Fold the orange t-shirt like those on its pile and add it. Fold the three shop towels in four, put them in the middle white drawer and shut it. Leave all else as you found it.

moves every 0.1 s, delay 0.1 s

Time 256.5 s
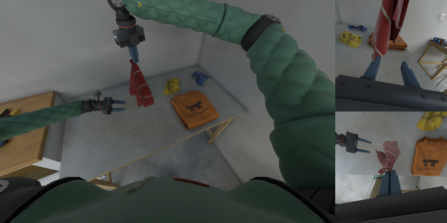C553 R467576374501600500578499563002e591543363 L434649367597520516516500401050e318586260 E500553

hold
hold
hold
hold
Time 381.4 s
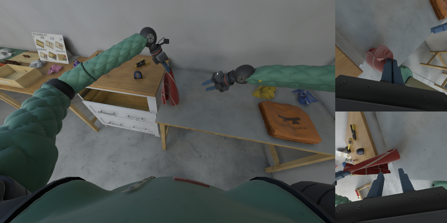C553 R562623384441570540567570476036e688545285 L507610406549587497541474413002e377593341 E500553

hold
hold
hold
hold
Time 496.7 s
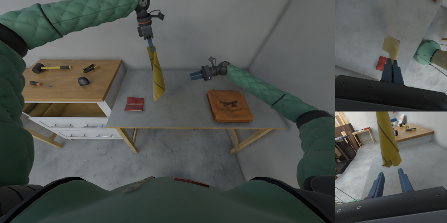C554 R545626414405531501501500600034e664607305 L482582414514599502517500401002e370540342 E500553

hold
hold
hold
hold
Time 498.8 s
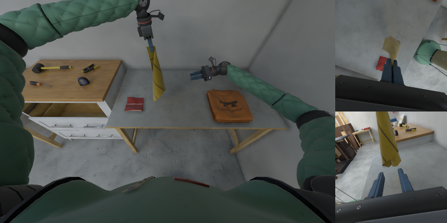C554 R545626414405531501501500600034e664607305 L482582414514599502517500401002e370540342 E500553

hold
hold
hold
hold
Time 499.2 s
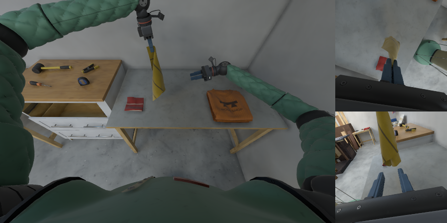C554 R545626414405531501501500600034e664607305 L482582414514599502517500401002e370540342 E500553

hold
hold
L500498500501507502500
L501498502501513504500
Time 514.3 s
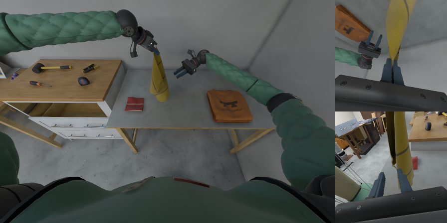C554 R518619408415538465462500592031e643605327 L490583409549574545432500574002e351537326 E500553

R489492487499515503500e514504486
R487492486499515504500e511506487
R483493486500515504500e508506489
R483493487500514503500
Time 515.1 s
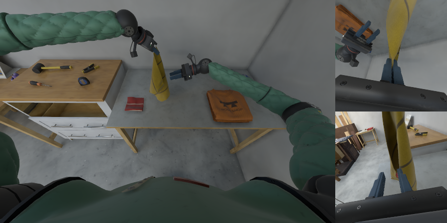C553 R508615400405531497497500600031e655607317 L490582409549574545432500574002e351537326 E500553

hold
hold
R499498498
R498498498
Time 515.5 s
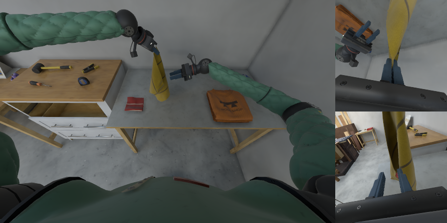C553 R508615400405531497497500600031e655607316 L490582409549574545432500574002e351537326 E500553

hold
hold
hold
hold
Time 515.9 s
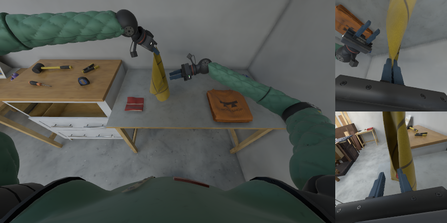C553 R508615400405531497497500600031e655607317 L490582409549574545432500574002e351537326 E500553

hold
hold
R494503498500499500500
R488507498500498500500
R484509498500498500500
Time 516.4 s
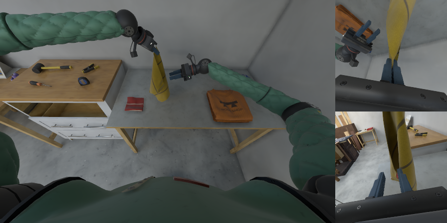C553 R507615399405531497497500600031e654607317 L490582409549574545432500574002e351537326 E500553

R485508498500498500500
R484507497
R484506497e485505510
R484504497
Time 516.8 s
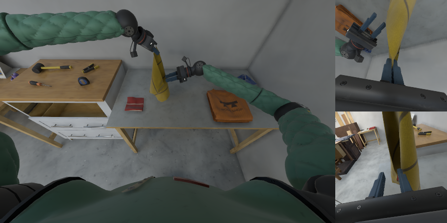C554 R500619399405531494494500600031e649611320 L490583409549574545432500574002e351537326 E500553

R485504497
R488505497
R493505498500499500503
R498506498500497500500
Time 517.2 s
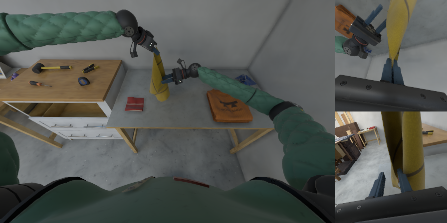C553 R494622398405531494494500600031e645612322 L490583409549574545432500574002e351537326 E500553

R500508498500496500500
R501509498500496500496
R501509497500496500495
R501510498500496500500
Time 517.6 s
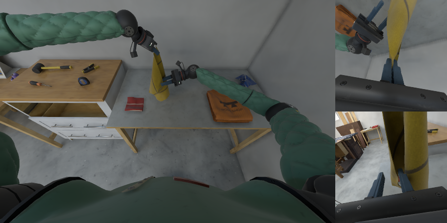C553 R493626398405531489488500599034e643615323 L490583409549574545432500574002e351537326 E500553

R501511498500495500500e490507504
R502513497500495500500e490506504
R503512498500496500500
R502507498
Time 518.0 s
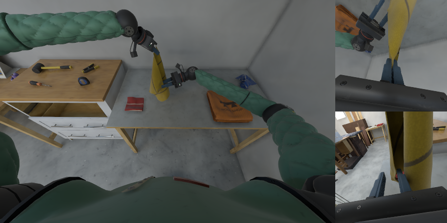C553 R494632397406531482482500598029e641617323 L490583409549574545432500574002e351537326 E500553

hold
hold
hold
hold
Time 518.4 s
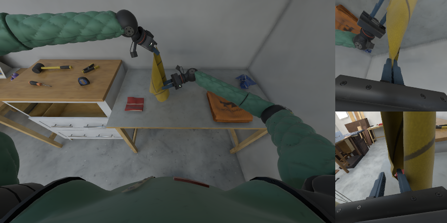C553 R494634397407530481480500598029e640618322 L490583409549574545432500574002e351537326 E500553

hold
R501499500
hold
hold
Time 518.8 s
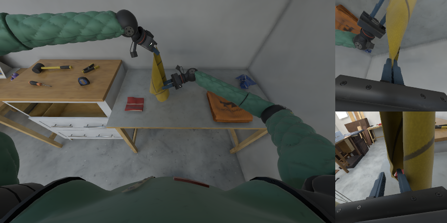C553 R494634397407530481480500598029e640618323 L490583409549574545432500574002e351537326 E500553

hold
hold
hold
hold
hold
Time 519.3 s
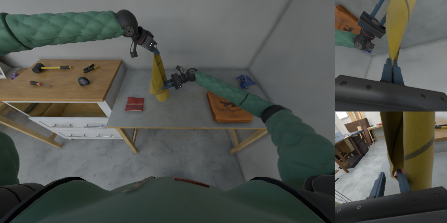C553 R494634397407530481480500598029e640618323 L490583409549574545432500574002e351537326 E500553

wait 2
R500498499501500500490
R499498499501500500481
R499499499
R499499498500500500473
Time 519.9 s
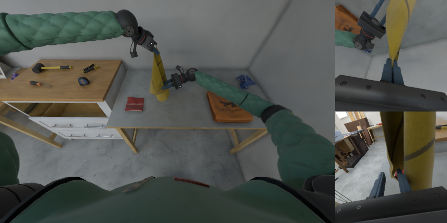C553 R494634397407531481480500598027e640618323 L490583409549574545432500574002e351537326 E500553

R499499498
R499499499
hold
hold
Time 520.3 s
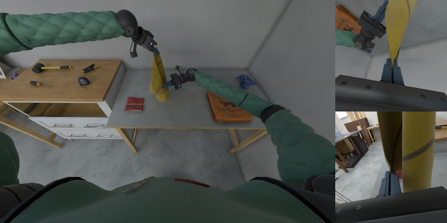C553 R494634397407531481480500598002e639619323 L490583409549574545432500574002e351537326 E500553

hold
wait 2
R504498495499506497500 L502499500498497501500
R508498491499513495500 L503500500497495503500
R510497490500516495500 L505501499497494503500
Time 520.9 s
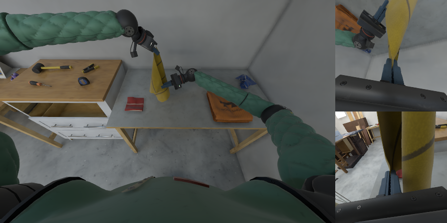C554 R494634397407532484484501599002e642617322 L491583409548575545431500572002e352537326 E500553

R509497489499516494500e522478495 L505501499497494503500
R508496489499516494500e521471499 L504502500496494503500
R507496490499516494500e518468501 L503502500496494504500
R506497490499515494500e515467503 L502502500497494504500
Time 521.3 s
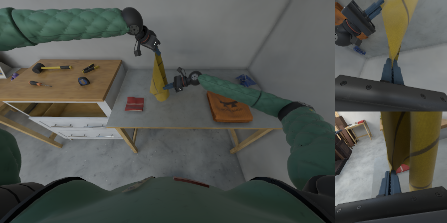C553 R497633393409540506508502600002e653606319 L492584410541579545425501566002e356534330 E500553

R506496488499514494500 L502502500497494503500
R505496487499514495500 L502503499496495502500
R503495488500514495500 L502502499497495503500
R502496488499514495500e499509497 L503502499497494503500
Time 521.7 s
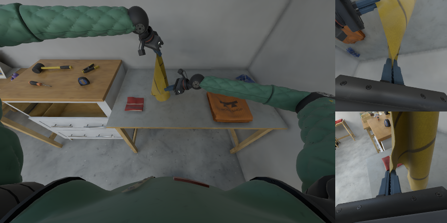C553 R500632388416547525530502595002e659593319 L493586410533584544420501559002e360532333 E500553

R502495488498515494500 L503503499496494503500
R502495488497515494500 L502503499496494503500
R501495487495515493500 L502503499496494502500
R500495485493515493500 L503504498496494502500
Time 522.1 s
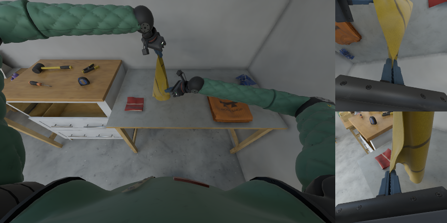C553 R501631383427555541549501587002e659599316 L494587411525587542415500552002e365530336 E500553

R500494484493514493500 L502505498495493502500
R500493484493513493500 L502505498495493502500
R500492484493514493500 L503504498495494502500
R500492483493514493500 L503505498496494503500
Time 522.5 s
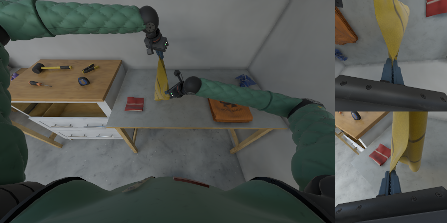C553 R502629377443566548567504574002e655603319 L496590410519591537410501544002e369529340 E500553

R500492482493514493500 L503506498496493502500e516499510
R500491483493514493500 L503506498495493502500
R500491484493513493500 L502505498495494502500
R499491483492513493500e476494522 L503507497495494502500
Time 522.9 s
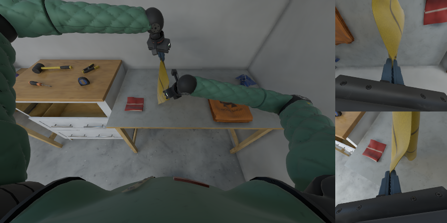C553 R503626370460576551581503558002e647603326 L497593410513594532406501535002e374528342 E500553

R499490484492514493500 L503507498496494502500
R499490485491513493500 L502506498495493502500
R499489486489512495500 L503506497494493502500
R499488486488511497500 L503507497494493501500
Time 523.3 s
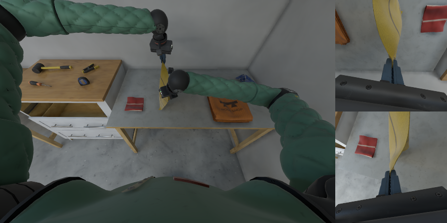C553 R503622364478585547591501541002e637601335 L498597410507596526403500526002e379528345 E500553

R499487486488511497500 L503508498495493501500
R498486486487511497500e483490514 L503508498495493501500
R498486487487511497500e488479515 L503508498494493501500
R498485488488511497500e491470516 L503509498494493500500
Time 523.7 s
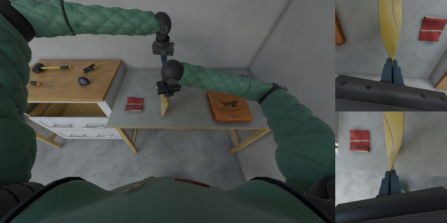C554 R502617358489594533597503524002e628598341 L500601409503598518401500515002e383529348 E500553

R498483487488511497500e491469515 L503510497494493500500
R498482487488511498500e493470512 L503509498494493501500
R498483488487511498500e495469510 L503509497494494501500
R499487491490509498500e496478507 L503507497496495501500
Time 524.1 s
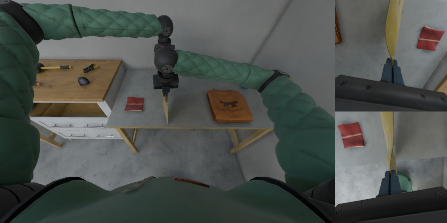C554 R502610353497598517600501507002e624584347 L501605409501600509400500505002e387532350 E500553

R499492495e498491503
hold
hold
hold
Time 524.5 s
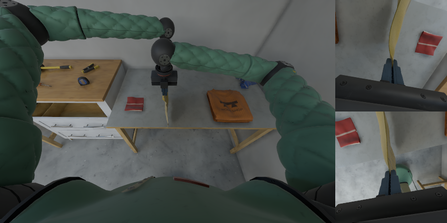C554 R501607351500600509600500499002e623578349 L502607408500600505400500501002e389533351 E500553

hold
L499499499
R500500499 L498499500
hold
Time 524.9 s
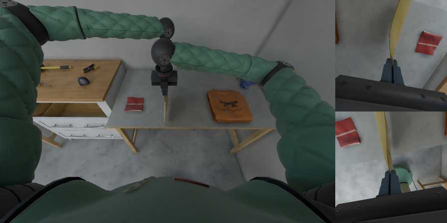C554 R501607351500600509600500500002e623578349 L502607408500600505400500501002e389533351 E500553

hold
hold
hold
hold
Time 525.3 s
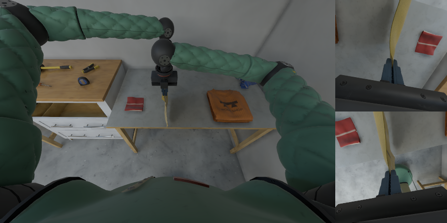C554 R501607351500600509600500500002e623578349 L501607408500600505400500501002e389533351 E500553

hold
hold
hold
hold
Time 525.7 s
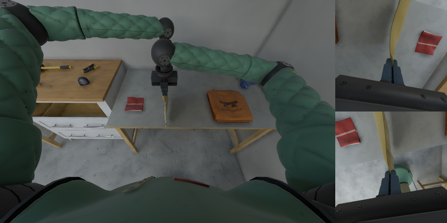C554 R501607351500600509600500500002e623578349 L501607408500600505400500501002e389533351 E500553

hold
hold
hold
hold
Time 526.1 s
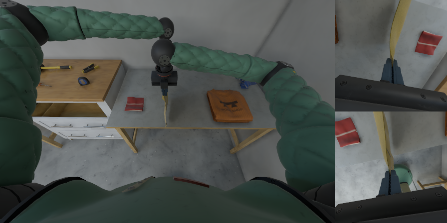C554 R501607351500600509600500500002e623578349 L501607408500600505400500501002e389533351 E500553

hold
R499499498 L500499498
R499500494e502497500 L500500495
R500501491e503492500 L500501493
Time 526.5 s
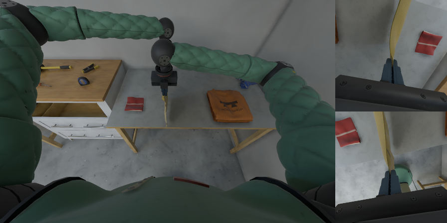C554 R501608351500600509600500500002e623578349 L501608408500600505400500501002e389533351 E500553

R500501491e504490500 L499501493
R499502493e504491500 L499502495
R496503496500500499500e499491502 L497503497500500498500
R493503498500500497500e492487506 L493504498500500497500
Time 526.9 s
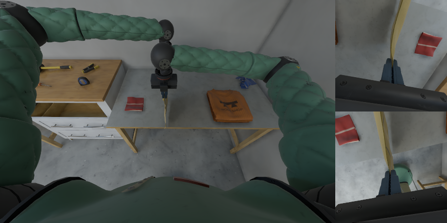C554 R501609348500600509600500500002e624573350 L501609406500600505400500501002e388534350 E500553

R487504499500501496500e483482510 L487504499500500496500
R482505499500501496500e479489511 L482505499500500496500
R479505499500500496500e475497511 L478505499500499496500
R478506498500500497500e474502510 L479506498500500496500
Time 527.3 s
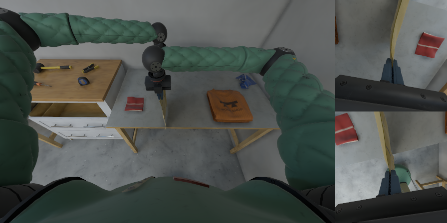C554 R495612348506599509600494499002e617566354 L495612406506600505400505501002e381537347 E500553

R479507498500500497500e473502509 L480507498500500496500e484511492
R480507499500500497500e475492509 L481507499500500497500
R480508499500500497500e474483509 L480508499500500497500
R479510498500500497500e472491508 L479510499500500497500
